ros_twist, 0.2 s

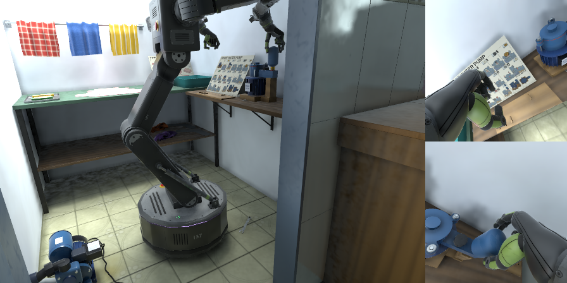R 568 -29 1046, 1 -1 -100, 100 7 1, 69, tips 15 5 125, 23 89 126, 6 89 125, -10 40 65, -21 39 59. L 346 339 1064, 0 0 -100, -99 -15 0, 20, tips 17 -23 106, 17 -71 107, 6 -44 74, -9 -40 66, -22 -39 60. Base. Camera -316 -1296 1027, 35 88 -32, 93 -38 -3

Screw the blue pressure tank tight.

right_twist: {linear: {x: -0.001, y: 0.009, z: -0.002}, angular: {x: -0.02, y: 0.05, z: 1.73}}
right_gripper: {position: 0.068}
right_thumb: {thumb_x: 0.000, thumb_y: 0.000, thumb_z: 0.000}
right_index: {index_x: 0.000, index_y: 0.000, index_z: 0.000}
right_middle: {middle_x: 0.000, middle_y: 0.000, middle_z: 0.000}
right_ring: {ring_x: 0.000, ring_y: 0.000, ring_z: 0.000}
right_little: {little_x: 0.000, little_y: 0.000, little_z: 0.000}
left_twist: {linear: {x: 0.000, y: 0.000, z: 0.000}, angular: {x: 0.00, y: 0.00, z: 0.00}}
left_gripper: {position: 0.020}
left_thumb: {thumb_x: 0.000, thumb_y: 0.000, thumb_z: 0.000}
left_index: {index_x: 0.000, index_y: 0.000, index_z: 0.000}
left_middle: {middle_x: 0.000, middle_y: 0.000, middle_z: 0.000}
left_ring: {ring_x: 0.000, ring_y: 0.000, ring_z: 0.000}
left_little: {little_x: 0.000, little_y: 0.000, little_z: 0.000}
cmd_vel: {linear: {x: 0.000, y: 0.000}, angular: {z: 0.00}}
